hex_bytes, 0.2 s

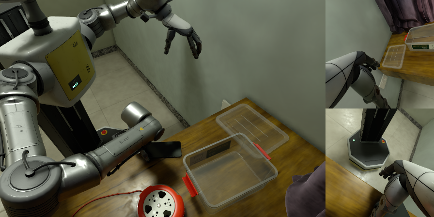R -147 699 442, 20 91 -36, -46 41 79, 104, tips 9 -12 132, 25 112 135, 7 113 135, -11 113 131. L 39 404 698, 0 100 0, -97 0 26, 104, tips 9 10 133, 25 -112 135, 6 -113 135, -11 -113 131. Camera 684, -6 71 70, 100 8 0

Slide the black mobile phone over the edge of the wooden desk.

7E68247EF80080080019F80D81080D800800800800800800800800800800800800800800800000800800800800800800800800800800800800
